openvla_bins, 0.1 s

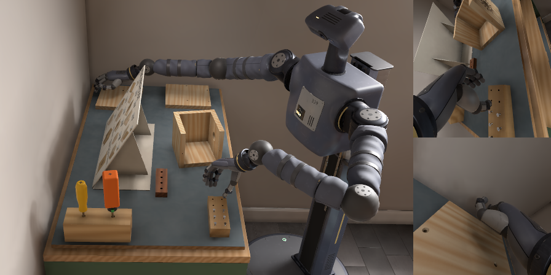R -437 -192 2143, -49 73 48, -87 -40 -28, 0, tips 54 89 71, 21 93 126, 4 93 125, -13 94 121, -29 87 110. L 42 162 1562, -35 87 35, 55 49 -67, 47, tips 15 -16 124, 21 -78 126, 4 -77 125, -12 -78 121, -28 -80 109. Base. Camera 1093, 8 -83 -55

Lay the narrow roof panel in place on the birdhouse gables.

129 132 131 128 128 128 0 128 128 128 128 128 128 128 128 128 128 128 128 128 128 128 128 128 128 128 128 128 125 128 128 128 128 128 128 128 128 128 128 128 128 128 128 128 128 128 128
